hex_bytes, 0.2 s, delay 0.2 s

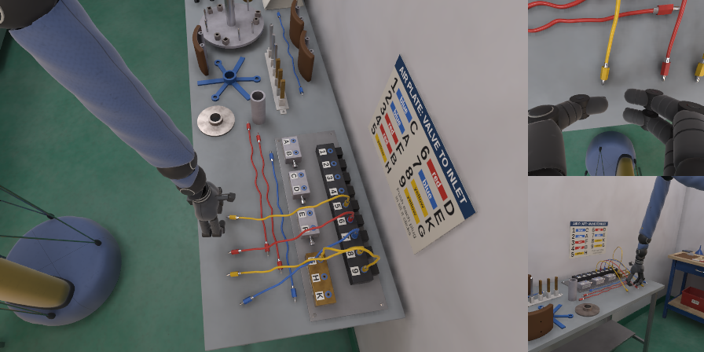R -156 983 375, 13 99 -1, -3 0 -100, 21, tips 0 -22 159, 15 20 160, -15 21 161. Base. Camera 1041, -1 88 47, 100 1 0

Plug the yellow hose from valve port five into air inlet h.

7FF7E9807800800800DD1800800800800800800800800800800800800
